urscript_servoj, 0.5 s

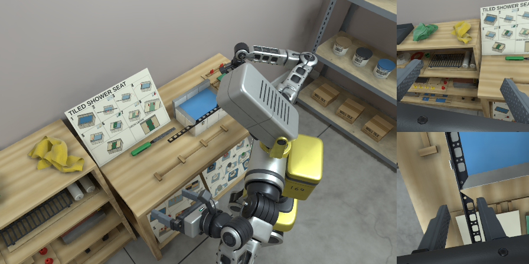R joints 93 113 -83 125 -80 92 -43, 250 -437 172, 7 11 -99, 84 -55 0, 38. L joints 26 67 52 142 -81 99 6, 297 304 430, 89 -28 -37, -42 -81 -41, 110. Torso joints 446. Base. Camera 143 596 1196, 15 -57 -80, -96 -26 0
servoj([1.6182, 1.9675, -1.4567, 2.1895, -1.4004, 1.6137, -0.7574]) # right
rq_move(167) # right
servoj([0.4592, 1.1768, 0.9070, 2.4839, -1.4074, 1.7222, 0.1017]) # left
rq_move(0) # left
set_torso([0.446])
set_base([0.000, 0.000, 0.0000])

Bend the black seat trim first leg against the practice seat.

servoj([1.6181, 2.0073, -1.4387, 2.1552, -1.3860, 1.6335, -0.8285]) # right
set_base([0.000, 0.000, 0.0005])
